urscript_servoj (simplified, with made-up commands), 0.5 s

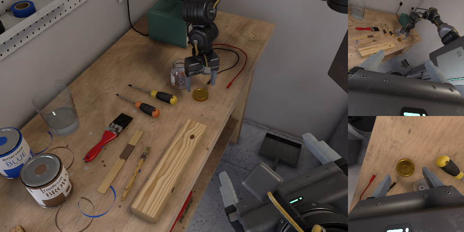R joints 77 77 -105 117 -66 -15 -144, 341 -481 58, 0 0 -100, 100 2 0, 84. L joints 89 42 -62 102 -59 43 -84, 486 93 450, -24 -87 -44, -92 5 39, 110. Torso joints 867. Camera 662 265 788, -19 -64 -74, -95 30 -2
right: servoj([1.3394, 1.3402, -1.8242, 2.0422, -1.1605, -0.2574, -2.5057])
right: rq_move(60)
left: servoj([1.5458, 0.7336, -1.0906, 1.7798, -1.0237, 0.7504, -1.4728])
left: rq_move(0)
set_torso([0.867])

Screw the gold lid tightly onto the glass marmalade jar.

right: servoj([1.2883, 1.3001, -1.8943, 1.9804, -1.0412, -0.2946, -2.5480])
right: rq_move(69)
left: servoj([1.5422, 0.7347, -1.0917, 1.7814, -1.0222, 0.7486, -1.4751])
set_torso([0.869])
